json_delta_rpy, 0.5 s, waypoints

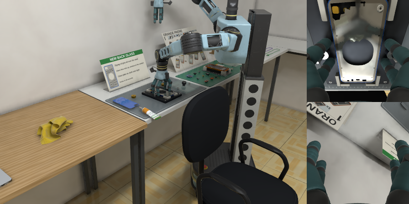R 502 -269 366, 0 0 -100, 0 100 0, 112, tips 19 -66 131, 19 66 131, -19 66 131, -19 -66 131. L 434 185 28, 0 0 -100, -60 -80 0, 82, tips 19 49 131, 19 -49 131, -19 -49 131, -19 49 131. Base. Camera 301 1733 685, 11 -90 -43, -99 -12 0

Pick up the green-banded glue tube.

{"right": {"position": {"x": 0.5, "y": -0.2, "z": -0.3}, "rotation": {"roll": 0.0, "pitch": 0.1, "yaw": 0.0}}, "left": {"position": {"x": 7.5, "y": 27.0, "z": 54.9}, "grip": 0.64, "thumb": {"thumb_x": 0.0, "thumb_y": -4.6, "thumb_z": 0.0}, "index": {"index_x": 0.0, "index_y": 5.5, "index_z": 0.0}, "middle": {"middle_x": 0.0, "middle_y": 5.5, "middle_z": 0.0}, "ring": {"ring_x": 0.0, "ring_y": -5.5, "ring_z": 0.0}}, "base": {"forward": 0.1, "left": 0.1, "turn_left": 0.0}}
